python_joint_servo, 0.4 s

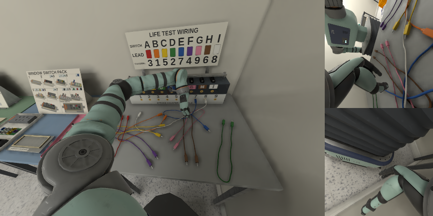R joints -16 13 -17 53 35 -22 -63, 57 -299 383, -21 -43 -88, 50 72 -47, 81, tips 13 -10 103, 18 89 104, 3 90 105. L joints 72 64 -63 77 -85 108 10, 502 240 914, 20 -37 -91, 88 47 0, 12, tips 13 -22 104, 13 -57 105, 6 -37 62. Torso joints 219. Base. Head 41 37. Camera 138 58 1347, 51 52 -68, 65 -76 -10
right.servo_j([-0.271, 0.235, -0.293, 0.919, 0.618, -0.381, -1.095])
right.gripper.move(0.081)
right.move_thumb(0.013, -0.010, 0.103)
right.move_index(0.018, 0.089, 0.104)
right.move_middle(0.003, 0.090, 0.105)
left.servo_j([1.251, 1.121, -1.104, 1.351, -1.487, 1.884, 0.178])
left.gripper.move(0.012)
left.move_thumb(0.013, -0.022, 0.104)
left.move_index(0.013, -0.057, 0.105)
left.move_middle(0.006, -0.037, 0.062)
torso.move(0.219)
base.move(0.000, 0.000, 0.000)
head.move(0.712, 0.640)

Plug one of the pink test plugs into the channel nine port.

left.servo_j([1.344, 1.086, -1.235, 1.348, -1.580, 2.076, -0.123])
left.move_index(0.013, -0.056, 0.105)
